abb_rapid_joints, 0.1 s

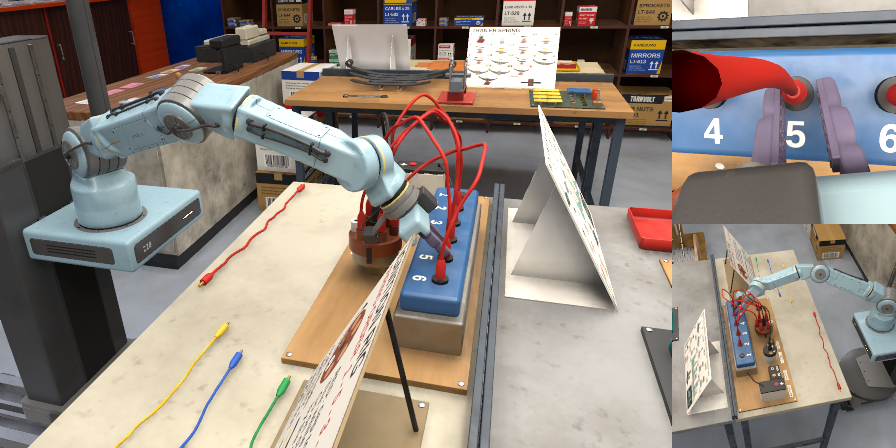R joints 25 65 29 48 -21 34 -32, 864 -152 140, 68 11 -72, 17 -98 2, 22. Torso joints 438. Base. Camera 943 -998 575, -27 86 -43, 96 29 -3
MoveAbsJ [24.7,65.3,29.2,48.3,-21.1,34.3,-31.8], vmax, fine, tool0;
g_MoveTo 21.8;
Set_torso [437.7];
Set_base [0.0,0.0,0.0];

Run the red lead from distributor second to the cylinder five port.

MoveAbsJ [25.3,63.6,29.2,51.1,-20.7,33.1,-31.0], vmax, fine, tool0;
Set_base [-0.1,0.0,0.0];
